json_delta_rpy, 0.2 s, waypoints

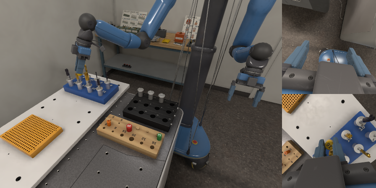R 594 -515 1098, 32 -21 -92, -55 -83 -1, 20. L 377 240 1013, 37 0 -93, 0 -100 0, 94. Base. Camera 1068 40 1449, -73 -33 -60, -42 91 1

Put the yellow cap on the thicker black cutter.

{"right": {"position": {"x": -10.5, "y": -52.4, "z": -0.4}, "rotation": {"roll": 0.0, "pitch": 0.0, "yaw": -4.0}, "grip": 0.00}, "base": {"forward": -0.1, "left": -0.1, "turn_left": 0.0}}
